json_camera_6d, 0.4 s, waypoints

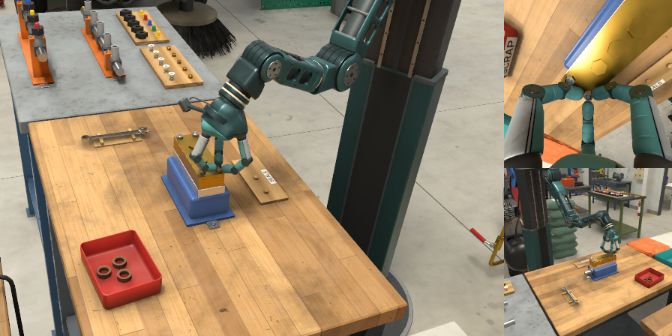R -69 3 1228, -14 84 53, 81 -21 55, 16, tips 0 -17 136, 14 8 137, -14 8 137. Base. Camera 807, 9 -83 -55
{"arm": {"position": [-0.069, 0.003, 1.228], "rotation": [-0.574, -0.502, 0.647, 0.807, -0.215, 0.550], "gripper": 0.016, "thumb": [0.000, -0.017, 0.136], "index": [0.014, 0.008, 0.137], "middle": [-0.014, 0.008, 0.137]}, "base": [0.000, 0.000, 0.000]}

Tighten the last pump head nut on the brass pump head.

{"arm": {"position": [-0.069, 0.004, 1.229], "rotation": [-0.545, -0.503, 0.671, 0.828, -0.197, 0.525], "gripper": 0.000, "thumb": [0.000, -0.012, 0.136], "index": [0.009, 0.005, 0.137], "middle": [-0.009, 0.005, 0.137]}, "base": [0.000, 0.000, 0.000]}
